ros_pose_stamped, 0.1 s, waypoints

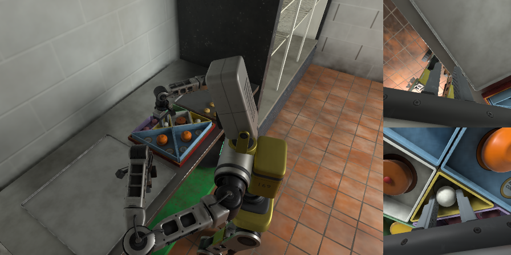R 477 -274 40, 0 0 -100, 29 96 0, 33. L 369 170 131, 0 0 -100, 43 -90 0, 22. Base. Camera 23 664 1031, 22 -68 -70, -96 -29 -1
right_pose: {position: {x: 0.4773, y: -0.2736, z: 0.0405}, orientation: {x: 0.148, y: 0.989, z: 0.000, w: 0.002}}
right_gripper: {position: 0.0326}
left_pose: {position: {x: 0.3693, y: 0.1702, z: 0.1315}, orientation: {x: 0.976, y: 0.218, z: -0.001, w: 0.001}}
left_gripper: {position: 0.0216}
base: {forward: 0.0000, left: 0.0000, turn_left: 0.000}

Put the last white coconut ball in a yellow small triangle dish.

right_pose: {position: {x: 0.4773, y: -0.2736, z: 0.0325}, orientation: {x: 0.143, y: 0.990, z: 0.000, w: 0.000}}
right_gripper: {position: 0.0305}
left_pose: {position: {x: 0.3684, y: 0.1706, z: 0.1316}, orientation: {x: 0.976, y: 0.218, z: -0.001, w: 0.001}}
base: {forward: 0.0000, left: 0.0000, turn_left: 0.001}
